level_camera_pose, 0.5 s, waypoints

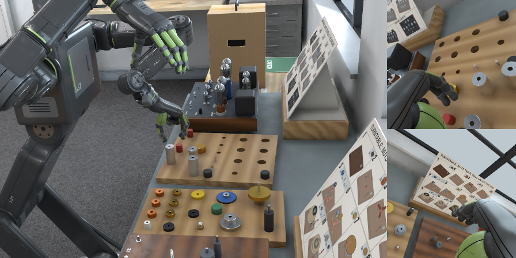R -94 283 939, 0 100 0, 92 0 -39, 96, tips 15 -12 123, 21 106 124, 4 106 125, -13 107 122, -28 104 102. L -109 630 1298, 1 100 -1, -95 1 -33, 42, tips 15 -18 124, 24 -76 125, 6 -75 125, -10 -40 66, -21 -39 60. Base. Camera 735, -3 42 91, 100 7 0
R476571485500600500592500461096t500500500i500500500m500500500r500500500l500500500 L473657575501600499405501467042t500500500i500500500m500500500r500500500l500500500 B500500500

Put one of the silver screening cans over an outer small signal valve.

L469657570501600499404500473042m500499500
